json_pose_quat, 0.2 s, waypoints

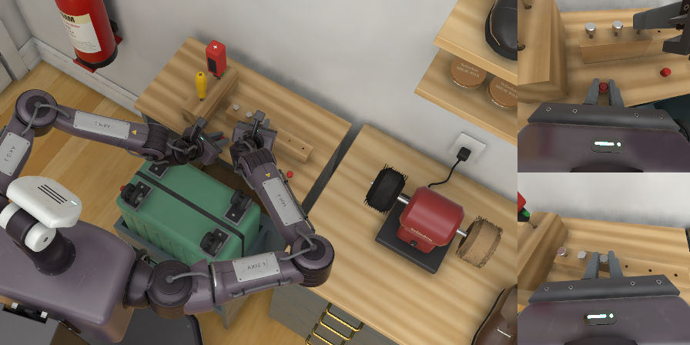R 645 -265 936, 82 -1 -57, -1 -100 0, 17. L 591 -163 877, 68 -40 -62, -51 -86 0, 17. Base. Camera -173 -445 2448, 40 9 -91, 28 -96 3
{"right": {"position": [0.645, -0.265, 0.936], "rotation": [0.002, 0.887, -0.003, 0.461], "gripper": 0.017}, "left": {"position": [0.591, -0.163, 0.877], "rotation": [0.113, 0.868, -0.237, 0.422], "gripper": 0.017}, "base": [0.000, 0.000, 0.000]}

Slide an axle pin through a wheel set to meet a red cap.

{"right": {"position": [0.646, -0.264, 0.941], "gripper": 0.000}, "left": {"position": [0.591, -0.162, 0.882], "rotation": [0.116, 0.868, -0.236, 0.420], "gripper": 0.000}}
